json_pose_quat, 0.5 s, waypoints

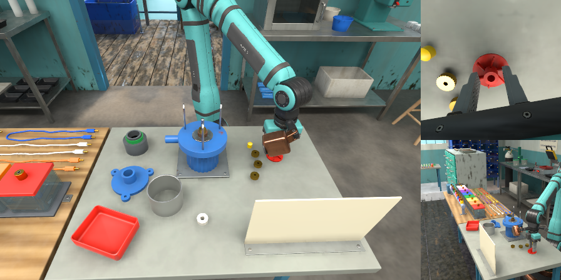R 363 202 27, 0 0 -100, -1 100 0, 35. Camera 927 -60 582, -75 4 -66, 4 100 2
{"arm": {"position": [0.363, 0.202, 0.027], "rotation": [0.001, 0.004, -1.000, -0.001], "gripper": 0.035}}

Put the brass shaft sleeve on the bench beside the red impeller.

{"arm": {"position": [0.366, 0.175, 0.135]}}
